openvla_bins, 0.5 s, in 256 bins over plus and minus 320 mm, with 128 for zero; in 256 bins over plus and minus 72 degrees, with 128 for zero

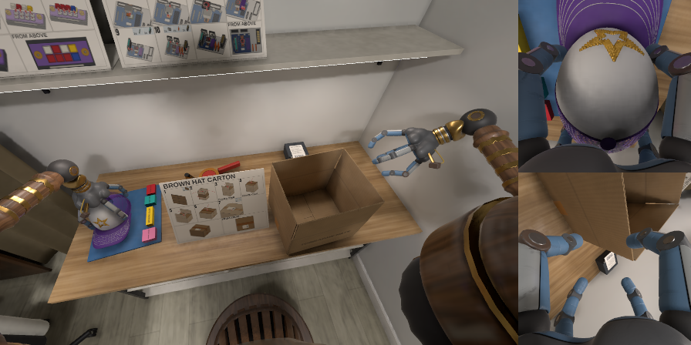R 478 -54 796, -70 36 62, -39 -92 10, 99, tips 0 -60 179, 59 0 179, 0 59 179, -60 0 179. L -692 170 927, -1 62 78, -42 71 -57, 162, tips 0 93 181, 88 2 180, -1 -89 180, -87 1 180. Base. Camera 907, 0 -62 -78

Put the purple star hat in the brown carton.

128 128 128 128 128 128 130 128 128 128 128 128 128 128 128 128 128 128 128 131 103 85 127 150 156 186 128 128 128 128 127 128 128 128 128 128 128 128 128 128 128
